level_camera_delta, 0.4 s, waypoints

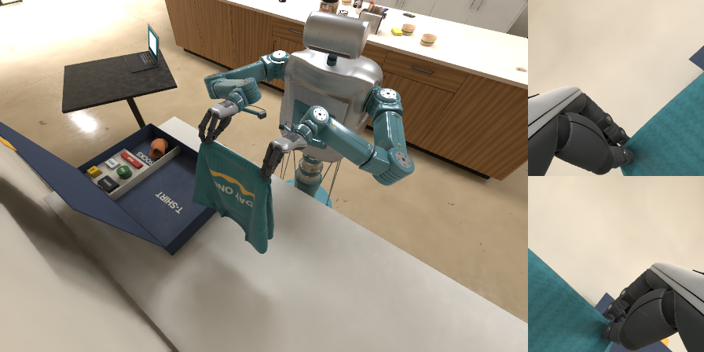R -162 501 538, -45 67 -59, -41 -74 -53, 0, tips 12 37 125, 21 50 125, 3 52 126. L 11 501 405, -45 67 -59, 41 74 53, 0, tips 15 -35 125, 22 -48 125, 3 -49 127. Base. Camera 980, 1 78 62, 100 -1 0

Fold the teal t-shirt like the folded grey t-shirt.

R500500500t506530487i498481490m501489494 L500500500500500500500t503467486i496518491m502512493 B472617500
